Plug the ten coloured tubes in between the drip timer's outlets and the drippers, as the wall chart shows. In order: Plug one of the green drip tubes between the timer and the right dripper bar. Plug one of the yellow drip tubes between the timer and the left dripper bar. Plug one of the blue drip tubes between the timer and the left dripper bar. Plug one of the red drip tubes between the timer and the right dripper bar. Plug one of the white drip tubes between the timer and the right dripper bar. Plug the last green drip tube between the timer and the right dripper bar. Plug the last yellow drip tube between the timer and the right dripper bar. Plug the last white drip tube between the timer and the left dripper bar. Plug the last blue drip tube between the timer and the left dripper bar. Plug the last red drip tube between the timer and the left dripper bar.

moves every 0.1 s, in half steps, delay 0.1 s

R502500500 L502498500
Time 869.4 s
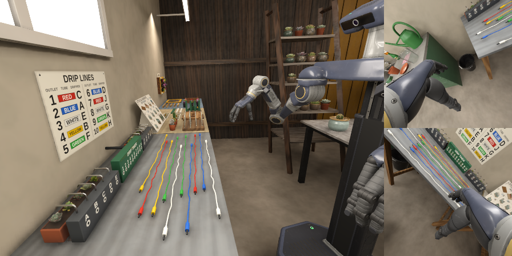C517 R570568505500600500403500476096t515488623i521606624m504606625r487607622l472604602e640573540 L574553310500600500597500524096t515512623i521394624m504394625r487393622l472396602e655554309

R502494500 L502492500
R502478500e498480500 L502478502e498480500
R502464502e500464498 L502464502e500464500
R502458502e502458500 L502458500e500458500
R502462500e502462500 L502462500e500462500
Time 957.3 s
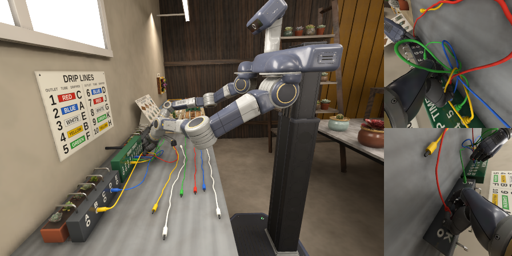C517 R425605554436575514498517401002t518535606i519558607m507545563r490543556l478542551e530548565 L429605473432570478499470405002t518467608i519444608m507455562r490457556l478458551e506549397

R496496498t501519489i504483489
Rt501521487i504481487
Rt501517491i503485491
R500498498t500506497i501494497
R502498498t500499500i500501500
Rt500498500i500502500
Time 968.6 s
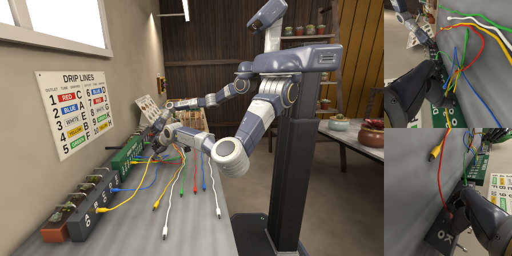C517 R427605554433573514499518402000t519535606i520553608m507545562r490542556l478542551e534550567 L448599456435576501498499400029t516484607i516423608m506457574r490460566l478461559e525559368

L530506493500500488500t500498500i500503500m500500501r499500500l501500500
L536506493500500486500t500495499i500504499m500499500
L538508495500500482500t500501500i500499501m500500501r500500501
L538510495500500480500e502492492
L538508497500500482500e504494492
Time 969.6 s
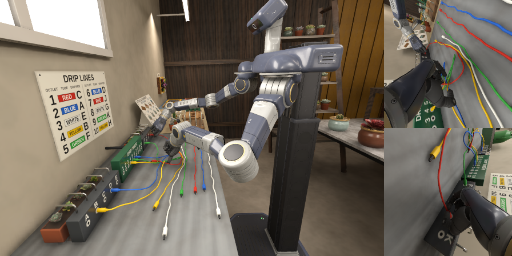C517 R427605554433573514499518402000t519535606i520553608m507545562r490542556l478542551e533550567 L467604454452588501498500400024t516481606i517426608m506457575r490460566l479461559e530560363

L512502502
hold
hold
hold
hold
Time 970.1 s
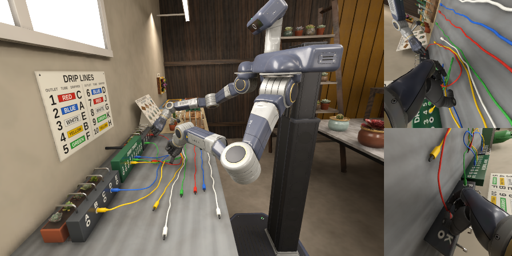C517 R427605554433573514499518402000t519535606i520553608m507545562r490542556l478542551e533550567 L469604455452588500498500400024t516481606i517426608m506457575r490460566l479461559e531561363

hold
hold
hold
hold
Lt501494500i501507500
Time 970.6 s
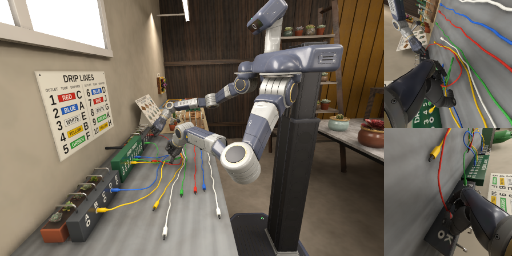C517 R427605554433573514499518402000t519535606i520553608m507545562r490542556l478542551e533550567 L469604455452588500498500400024t516481606i517426608m506457575r490460566l479461559e531561363

Li500502499
Lt501493498i501507497m500500498r500500498l500500499
Lt500499500i500505500m500499500r500500499l500501500
Lt500499500i500504501r500500501l500500501
Li500503502m500500501r500500501l500500501
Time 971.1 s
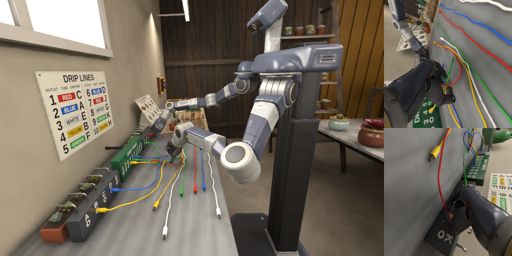C517 R427605554433573514499518402000t519535606i520553608m507545562r490542556l478542551e533550567 L469604455452588500498500400014t517474606i517434607m506456574r490460565l479461559e531561363

Lt500497500
Lt500496500
Lt500494498i501507497m500500499r500500499l500500499
Lt501500500i500500499m499500500r500499500l501500500
L500502500t501500501i500499500m500500501r500499500
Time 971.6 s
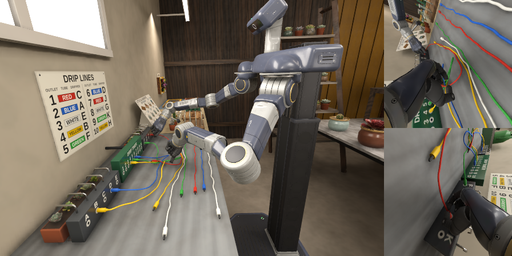C517 R427605554433573514499518402000t519535606i520553608m507545562r490542556l478542551e533550567 L469604455452588500498500400006t517469605i518439607m506457574r490460566l478461559e531561363

L496508502500500502500t500501501m500500501r500500501
L494516502502500506500
L492522502502498512500
L490524502500498512500
L494524504500500510500
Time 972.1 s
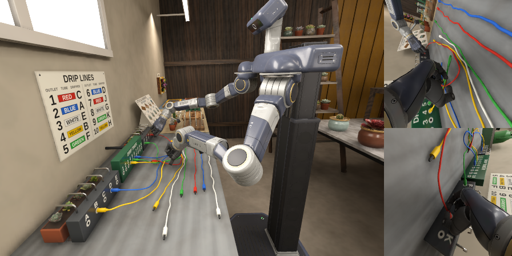C517 R427605554433573514499518402000t519535606i520553608m507545562r490542556l478542551e533550567 L467608456448585501499500400009t517470606i518436607m506457575r490460567l479461560e533564364

L498522504r500500499
L498520500
L500514500500500502500
hold
L500500498
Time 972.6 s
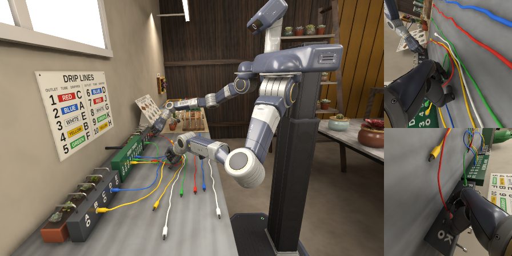C517 R427605554433573514499518402000t519535606i520553608m507545562r490542556l478542551e533550567 L466613456444583501499500400009t517470606i518436607m506457575r490460566l479461560e535567366

hold
hold
hold
hold
hold
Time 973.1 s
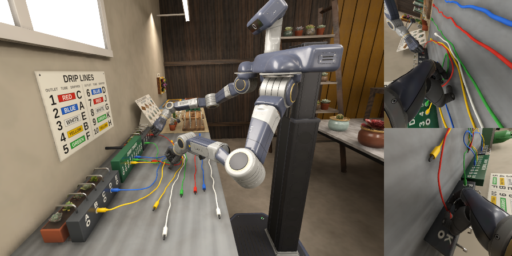C517 R427605554433573514499518402000t519535606i520553608m507545562r490542556l478542551e533550567 L466613456444583501499500400009t517470606i518436607m506457575r490460566l479461560e535567365

hold
Li499499501
hold
Lt500496500i500504500
Lt500495500i501505500
Li501505499
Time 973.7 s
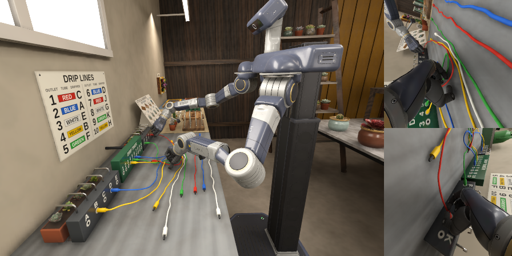C517 R427605554433573514499518402000t519535606i520553608m507545562r490542556l478542551e533550567 L466613456444583501499500400008t517469606i518436608m506457575r490460566l479461560e535567365

Li501505500
Lt500499500i500505500
Lt500499500i500505500
Lt500498500i500505499
Lt500497500i501505499
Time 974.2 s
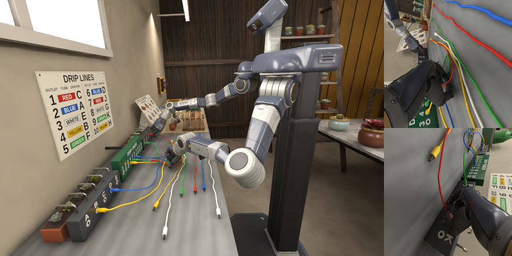C517 R427605554433573514499518402000t519535606i520553608m507545562r490542556l478542551e533550567 L466613456444583501499500400000t517465606i519444608m506457575r490460566l479461560e535567365

Lt500497500i501505499
Lt500497500i501505499
Lt500496500
Lt500495499i500501499
Lt500498498i500502498
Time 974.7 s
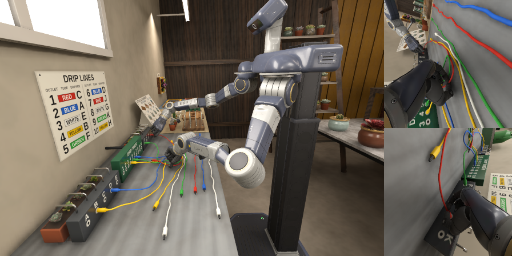C517 R427605554433573514499518402000t519535606i520553608m507545562r490542556l478542551e533550567 L466613456444583501499500400000t517463607i519448609m506457575r490460566l479461560e535567365

Lt501496497i501505497m500500498r500500499l500500499
Lt501494496i502508495m500500497r500500497l500500497
Lt501493496m500500497
L502500500m500500497r500500497l501500497
Li499507496m500500497r500500497
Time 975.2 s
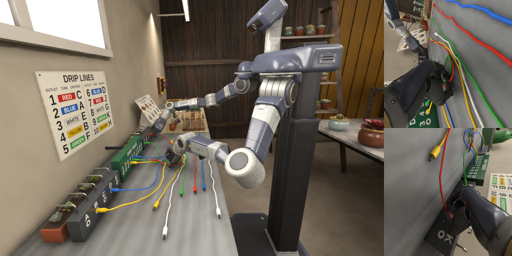C517 R427605554433573514499518402000t519535606i520553608m507545562r490542556l478542551e533550567 L466613456444583501499501400000t518461606i521449608m506457572r490460564l479461557e535567365

Lm500500497r500500497l500500498
L502500500m500500497r500500497l500500498
Lm500500497r500500497l500500498
Lm500500497l500499498
L502498498m500500497r499499498l500499498
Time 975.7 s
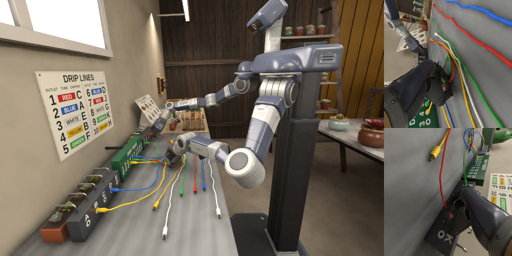C517 R427605554433573514499518402000t519535606i520553608m507545562r490542556l478542551e533550567 L466613456444583501499500400000t517462606i519449608m506456567r491460559l479461554e535567366

L508494494m500500497
L518490490m500499498l500499499
L528490485r500499499l500499499
L534490483m500499499
L538490483500500502500r500499499l500499499
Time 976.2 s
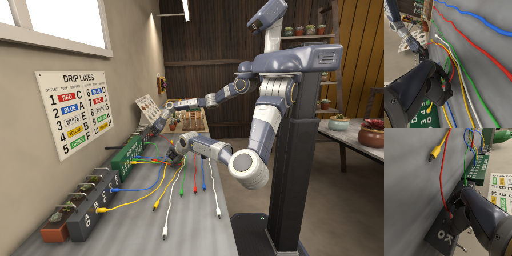C517 R427605554434573514499518402000t519535606i520553608m507545562r490542556l478542551e534550567 L469611454444583501499500400000t517462606i519449608m506456563r490459557l478459552e538567363

L538492485r500498499
L540496487
L540498487498500502500
L540498489
L540500493
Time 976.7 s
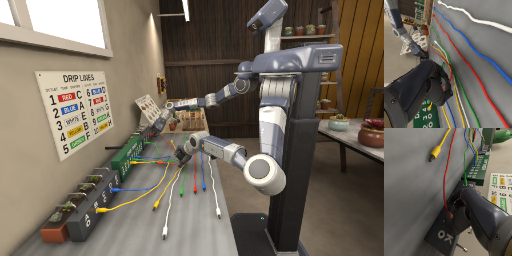C517 R427605554434573514499518402000t519535606i520553608m507545562r490542556l478542551e533550567 L478610451443582501499500400000t517462606i519449608m506455563r490457556l478458551e548569359

L540502495
L538504495500502500500
L532504497
L522504498
L514502500500500500500
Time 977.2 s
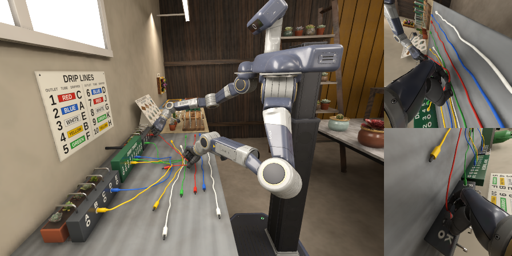C517 R427605554434573514499518402000t519535606i520553609m507545562r490542556l478542551e533550567 L489610449442581501498500400000t517462606i519449608m506455563r490457556l478458551e556570357

hold
L502500498
hold
hold
hold
hold
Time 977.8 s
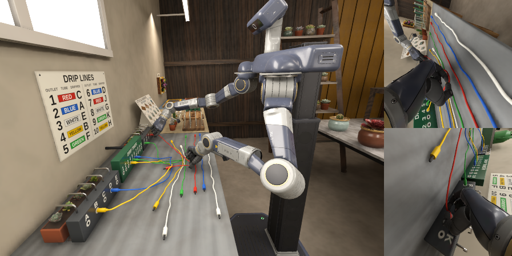C517 R427605554434573514499518402000t519535606i520553609m507545562r490542556l478542551e533550567 L491611449442581501498500400000t517462606i519449608m506455563r490457556l478458551e558571357

L494500498
L488502498
L482502498
L480502498
L478502498
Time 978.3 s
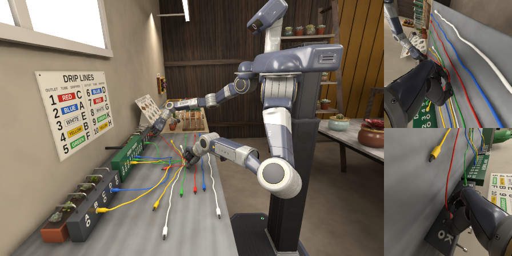C517 R427605554434573514499518402000t519535606i520553609m507545562r490542556l478542551e533550567 L488611449442581501498500400000t517462606i519449608m506455563r490457556l478458551e556570357

L476500498
L476500496
L478500496
L482502498500500502500
L488500500
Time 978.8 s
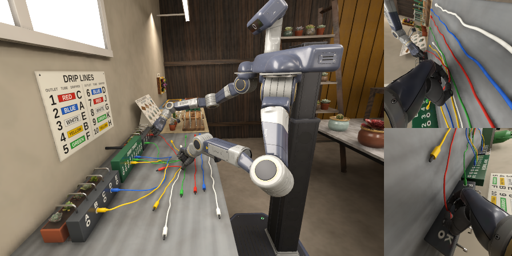C517 R427605554434573514499518402000t519535606i520553609m507545562r490542556l478542551e533550567 L481612448442581501498500400000t517462606i519449608m506455563r490457556l478458551e550568357

L494500500
hold
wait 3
Lt501494497i501505496m500500501r500500501l500500501
Lt501500499i500498499m500499503r500502503l501502502
Lt500506500i499490499m500501508r500501505l501503507
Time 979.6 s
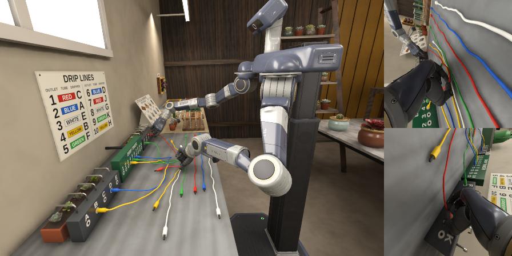C517 R427605554434573514499518402000t519535606i520553609m507545562r490542556l478542551e533550567 L480612448441581501498500400000t517462606i519449608m506455563r490457556l478458551e549568357

Lt500509502i498488500m500501509r500501505l501502507
Lt500508502i498490500m500501507r500501504
Lt500504500i499495500m500501504r500500502l500500502
Lt500501499i500499500m500500502r500500502l500500502
Lr500500502l500500501
Lr500500502
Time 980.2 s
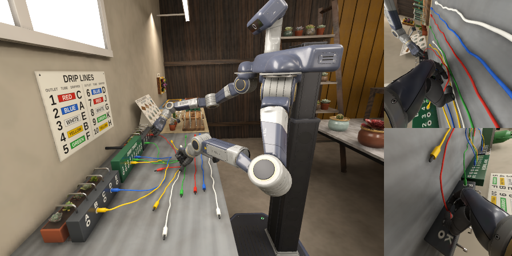C517 R427605554434573514499518402000t519535606i520553609m507545562r490542556l478542551e533550567 L480612448441581501498500400009t517470606i518435608m507456574r490459564l478461560e549568357

hold
Lr500501501
Lr500501501
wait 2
L498490498500498498500
L492476498500496496500
L478470496500494492500
L458470495502492488500
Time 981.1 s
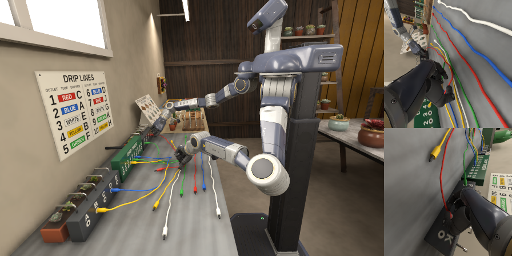C517 R427605554434573514499518402000t519535606i520553609m507545562r490542556l478542551e533550567 L478609448443582500500500400009t517470606i518436608m507456574r490460566l479461560e548568357

L444474495502488486500
L436480493502486486500
L436488493502488486500
L438494493502490488500
L448502495500490490500
